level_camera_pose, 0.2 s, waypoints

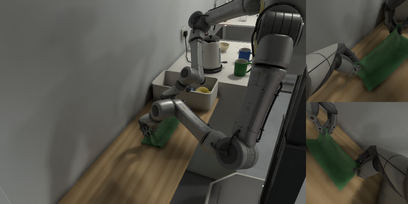R 41 750 1071, -1 100 -9, -99 0 10, 0, tips 18 48 132, 26 60 134, 6 59 135, -11 55 131. L -53 750 893, 6 100 7, 75 0 -66, 0, tips 19 -50 131, 24 -65 136, 6 -60 135, -11 -56 131. Camera 818, -3 54 84, 100 6 0
R510687518499600491401500510000t500500500i500500500m500500500r500500500 L487688473506600507575500434000t500500500i500500500m500500500r500500500

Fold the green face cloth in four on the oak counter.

R509690519500600491400500508000t503527486i496484493m500492496r500501500 L485690475505600507578501437000t502477488i498521492m500510495r500499500
